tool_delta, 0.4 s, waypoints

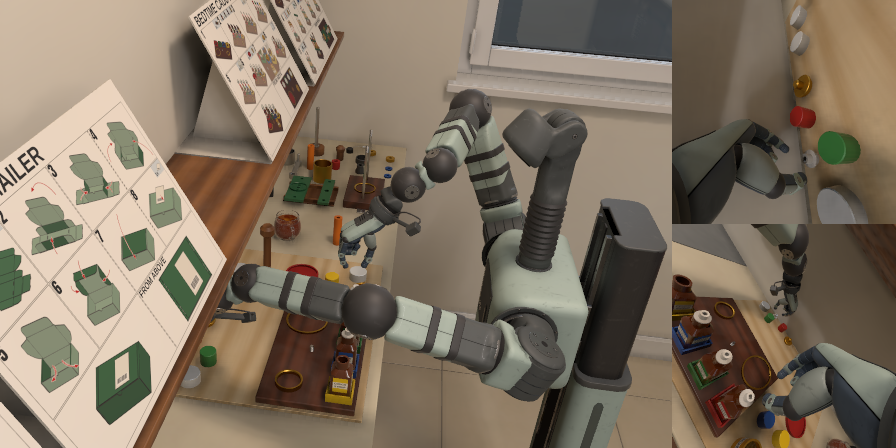R 85 796 1202, 0 100 -1, -99 0 -13, 15, tips 13 20 104, 13 58 105, 5 37 62, -8 34 55. L -253 921 1073, -25 95 -15, 49 -1 -87, 20, tips 12 -17 104, 12 -62 105, 5 -36 62, -8 -34 55. Base. Camera 977, 3 51 86, 100 -6 0

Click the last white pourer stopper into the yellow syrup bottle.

R500501500500500500501t500500500i500500500m500500500r500500500 L506498512501501500495t500495500i500504500m500500500r500500500 B500500500
